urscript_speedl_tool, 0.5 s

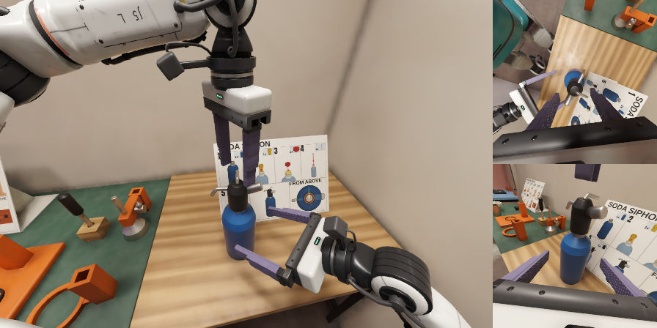R 31 378 234, -70 44 56, 62 0 78, 128. L -21 217 275, 0 100 0, -61 0 79, 76. Base. Camera 543, 0 60 80, 100 0 0

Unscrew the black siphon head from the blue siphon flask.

speedl(in_tool([0.003, 0.001, 0.120, 0.00, 0.00, 0.00]), a=5) # right
rq_move(0) # right
speedl(in_tool([0.002, 0.000, 0.116, 0.01, 0.01, 0.00]), a=5) # left
rq_move(104) # left
set_base([0.000, 0.000, 0.000])
